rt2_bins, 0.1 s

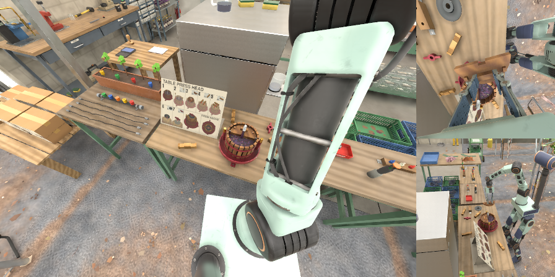R 375 -129 1036, 1 21 -98, -100 6 0, 40. Base. Camera -9 145 1539, 56 8 -82, 14 -99 0

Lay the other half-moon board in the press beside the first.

0 131 140 136 128 128 154 199 128 128 128
